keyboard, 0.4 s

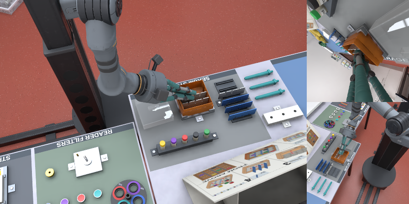R 74 870 589, 78 59 20, -58 80 -15, 6. Camera 924, -5 84 54, 100 6 0

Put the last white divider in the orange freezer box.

> a2 r12 s1 z11
